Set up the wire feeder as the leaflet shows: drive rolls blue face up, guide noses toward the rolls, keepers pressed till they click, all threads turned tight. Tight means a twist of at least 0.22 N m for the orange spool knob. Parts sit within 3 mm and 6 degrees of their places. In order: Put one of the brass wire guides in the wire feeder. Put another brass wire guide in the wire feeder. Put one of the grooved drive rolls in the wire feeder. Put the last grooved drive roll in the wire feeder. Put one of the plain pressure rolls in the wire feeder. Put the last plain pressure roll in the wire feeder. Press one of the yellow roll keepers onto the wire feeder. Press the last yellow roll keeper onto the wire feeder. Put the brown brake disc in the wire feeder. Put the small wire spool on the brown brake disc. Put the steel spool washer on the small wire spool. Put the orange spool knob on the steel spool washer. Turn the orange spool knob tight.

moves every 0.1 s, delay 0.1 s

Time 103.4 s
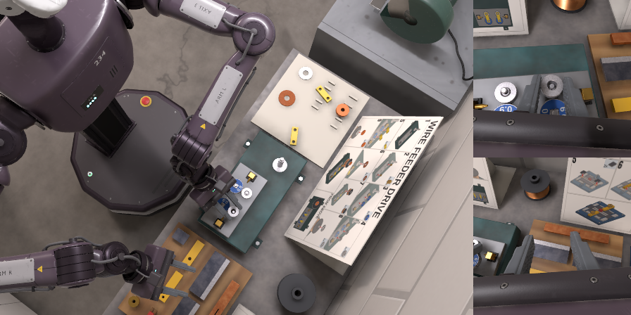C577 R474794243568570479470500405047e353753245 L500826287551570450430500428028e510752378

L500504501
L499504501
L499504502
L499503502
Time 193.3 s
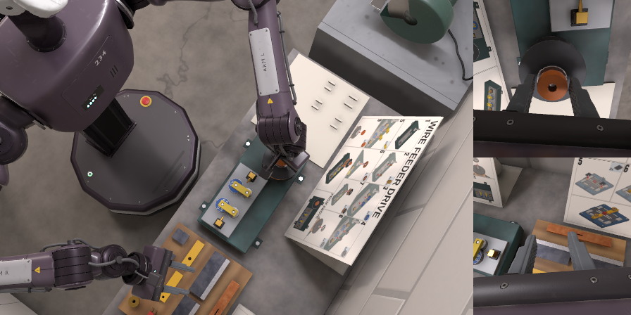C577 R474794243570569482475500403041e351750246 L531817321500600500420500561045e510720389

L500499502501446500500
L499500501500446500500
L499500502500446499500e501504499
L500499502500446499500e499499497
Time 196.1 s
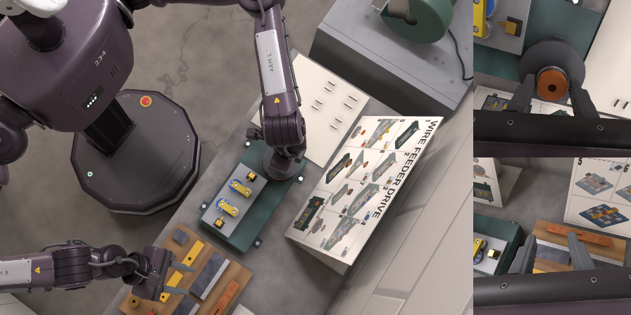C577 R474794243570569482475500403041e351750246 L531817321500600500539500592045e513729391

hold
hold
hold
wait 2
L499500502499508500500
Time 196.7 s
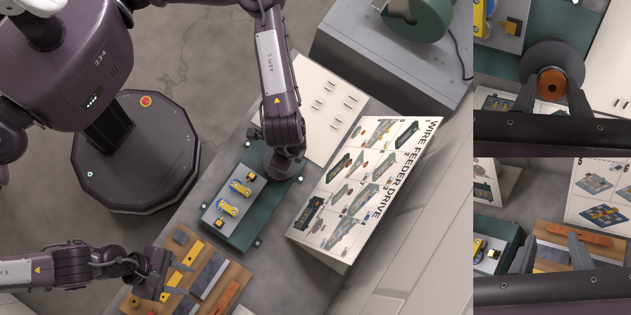C577 R474794243570569482475500403041e351750246 L531817321500600500539500592036e513729391

L499501502499518500500e498495497
L499501502500533500500
L499501502500546500500
L499501502500552501500
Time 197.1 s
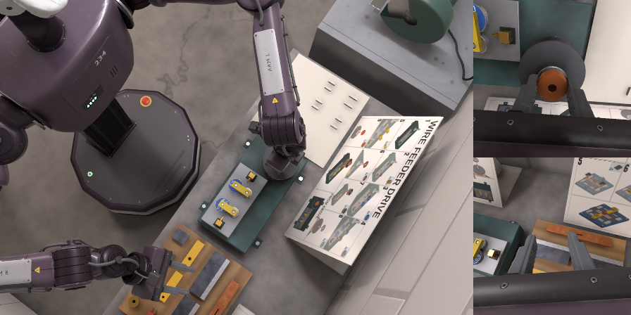C577 R474794243570569482475500403041e351750246 L531817321500600500570500571036e512725390

L499501502500553501500e495489494
L499501502500553501500
L499501502500553501500
L499500502500553501500
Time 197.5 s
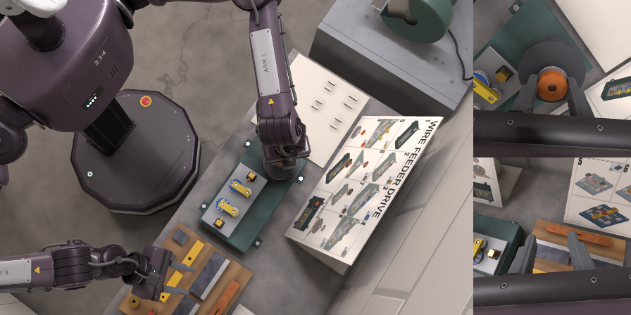C577 R474794243570569482475500403041e351750246 L531817321500600500600500498036e510720389

L499500502500553501500e498498496
L499500502500553501500e500502497
L499500502500553501500e500502497
L499500502500553501500e499501496
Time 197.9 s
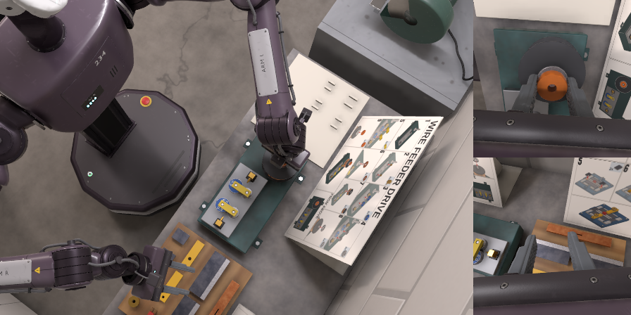C577 R474794243570569482475500403041e351750246 L531817321500600500575500433036e509719389

L499500502500552500500e500503496
L499500502500553500500
L499500502500553500500e499500496
L499500502500553500500e501504497
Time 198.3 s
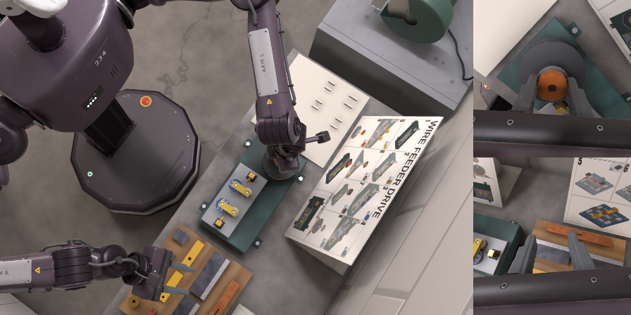C577 R474794243570569482475500403041e351750246 L531817321500600500493500400036e509719388

L499500502500553500500
L499500502500553500500e500503496
L499500502500552500500e502507498
L499500502500552500500
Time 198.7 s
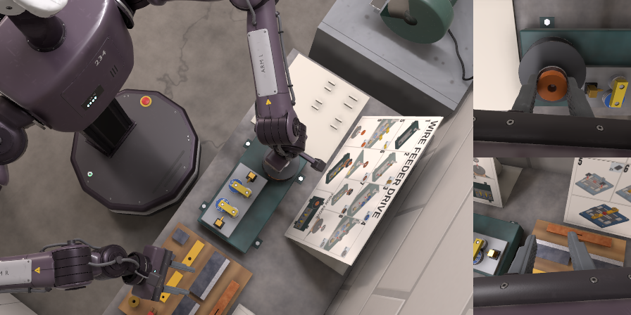C577 R474794243570569482475500403041e351750246 L531817321500600500429500429036e509719388

L499500502500553500500e500502497
L499500502500553500500
L499500502500553501500e500503497
L499500502500553501500e501505498
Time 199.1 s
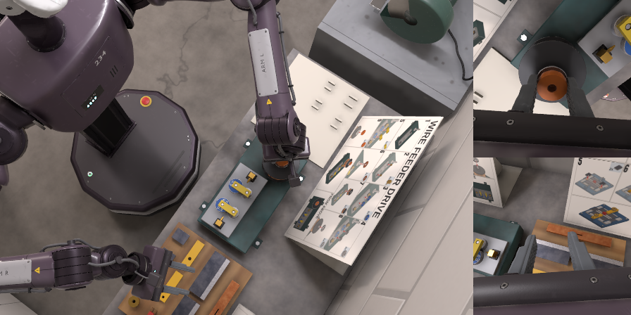C577 R474794243570569482475500403041e351750246 L531817321500600500400500502036e509719388

L499500502500553500500
L499500502500553501500e500502498
L499500502500552501500
L499500502500552500500
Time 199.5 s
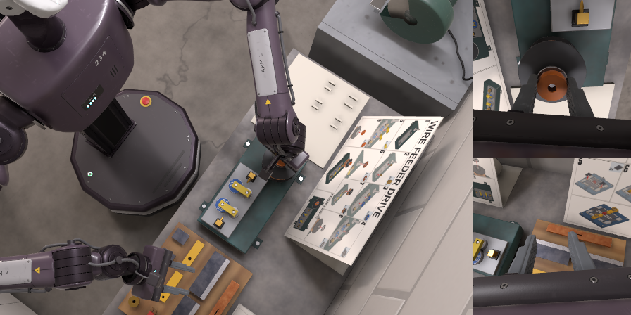C577 R474794243570569482475500403041e351750246 L531817321500600500433500574036e509719389

L499499502500549500510
L499499502500531500509
hold
hold
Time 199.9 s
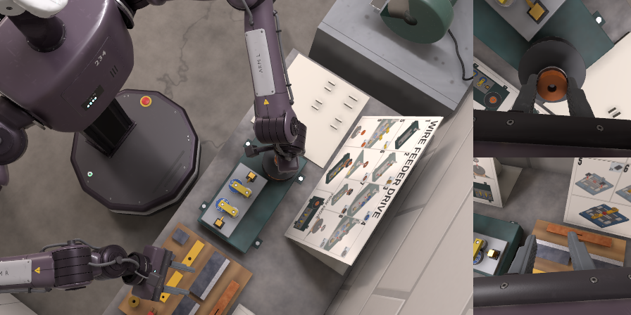C577 R474794243570569482475500403041e351750246 L531817321500600500494500600038e507715387

hold
hold
hold
L500500501
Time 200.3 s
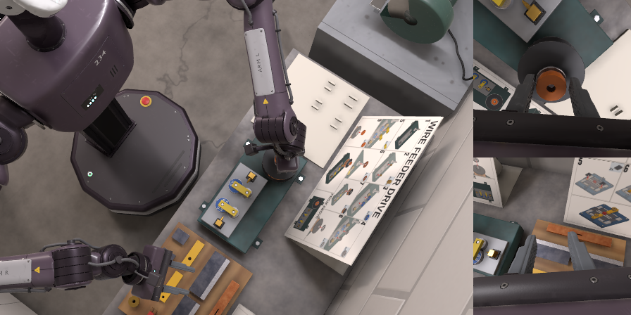C577 R474794243570569482475500403041e351750246 L531817321500600500494500600045e507715387

hold
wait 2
L500499501500478500500
L500499501500455500500
L500500502500447500500
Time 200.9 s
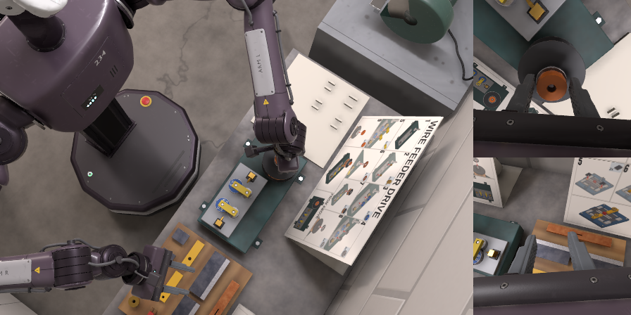C577 R474794243570569482475500403041e351750246 L531817321500600500481500598045e508716387

L500500502500447500500
L499500502500447500500
L499499502500447499500
L500499502500447499500
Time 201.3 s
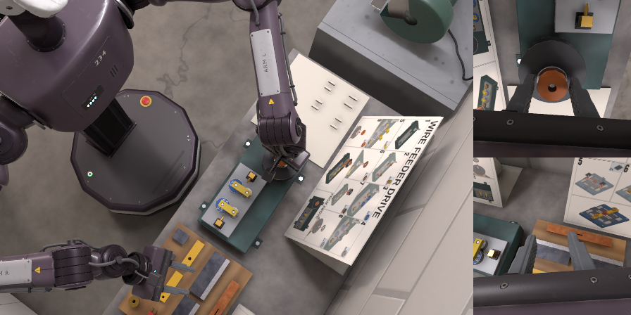C577 R474794243570569482475500403041e351750246 L531817321500600500415500553045e511722389

L499500501500447500500e501506498
L499500501500447500500
L500499501500447499500e500503497
L500499502500447500500e499499498
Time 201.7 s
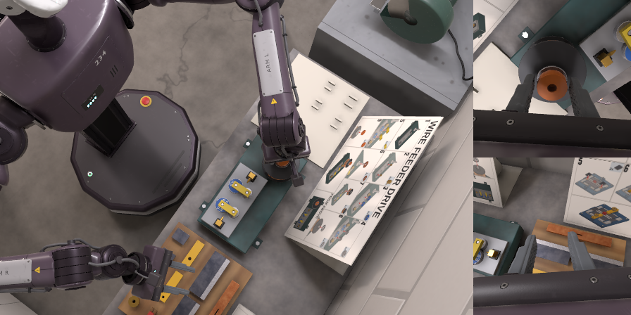C577 R474794243570569482475500403041e351750246 L531817321500600501403500474045e512726390

L499499501499448500500e498496496
L499499501500447499500
L499499502500447499500e500502497
L500500502500447500500e499500497
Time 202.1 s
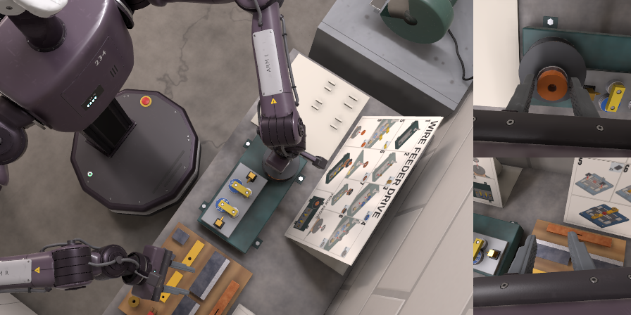C577 R474794243570569482475500403041e351750246 L531817321500600501452501412045e512725390

L500499502500447500500e499500496
L499500502500447500500e500503497
L499500501500447500500e500503497
L500500501500447500500e500503498
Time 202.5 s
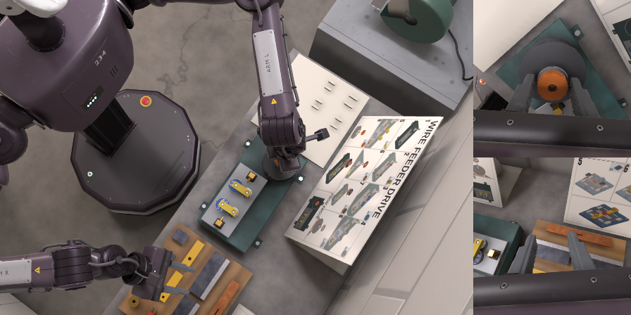C577 R474794243570569482475500403041e351750246 L531817321500600501531501405045e512725390

L500499501500447499500e499500497
L499499502500447500500e499499497
L499499502500451500500e499500497
L500499502500470500500
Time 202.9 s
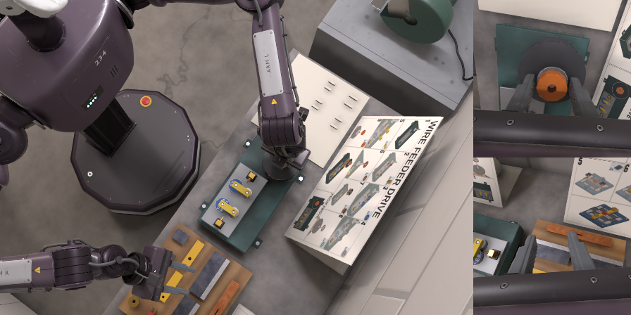C577 R474794243570569482475500403041e351750246 L531817321500600501591501458045e512725390

L500499502500490500500
hold
L499500501500500500480
hold
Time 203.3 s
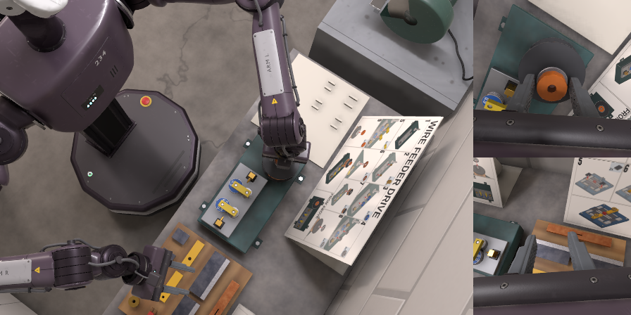C577 R474794243570569482475500403041e351750246 L531817321500600501599501484045e512726390

hold
hold
hold
hold
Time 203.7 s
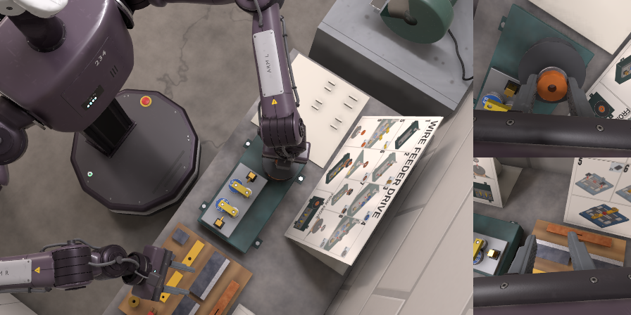C577 R474794243570569482475500403041e351750246 L531817321500600501599501484037e512726390

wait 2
L499500502500508500500
L499500502500518500500
L499500502500531500500
L499500502500542500500
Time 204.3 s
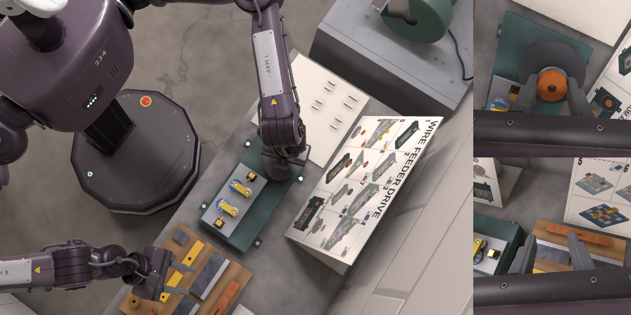C577 R474794243570569482475500403041e351750246 L531817321500600501594501465037e511725390

L499500502500547500500e495489494
L499500502500548500500
L499500502500548501500
L499500502500549501500e498498496
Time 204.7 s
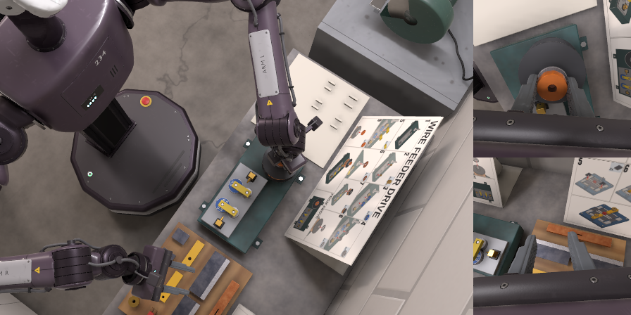C577 R474794243570569482475500403041e351750246 L531817321500600501539501408037e509719388

L499500502500548501500e500502498
L499500502500548501500
L499500502500548501500e500503497
L499500502500549500500
